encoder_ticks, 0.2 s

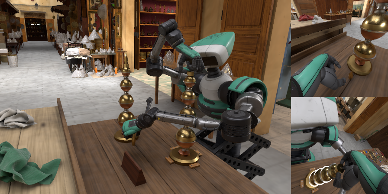R joints 130 0 -56 71 128 -101 -42, 384 121 404, 0 0 -100, -70 72 0, 14, tips 17 26 107, 17 67 108, 6 43 74, -10 40 66, -21 39 60. L joints 108 38 -92 97 95 -37 36, 586 -48 89, -29 -49 -82, -86 50 1, 21, tips 15 -21 125, 15 -72 125, 6 -43 74, -10 -40 66, -21 -39 60. Torso joints 69. Base. Camera 950 877 578, -41 -87 -29, -91 42 2
3532,2045,1408,2860,3508,898,1573,14,17,26,107,17,67,108,6,43,74,-10,40,66,-21,39,60,3276,2480,996,3154,3132,1627,2458,21,15,-21,125,15,-72,125,6,-43,74,-10,-40,66,-21,-39,60,69,0,0,2048

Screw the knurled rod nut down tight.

3539,2068,1394,2889,3507,932,1616,14,17,27,106,17,66,107,7,43,75,-10,40,66,-21,39,60,3273,2481,1001,3155,3129,1623,2459,21,15,-21,125,15,-71,125,6,-43,74,-10,-40,66,-21,-39,60,69,0,0,2048
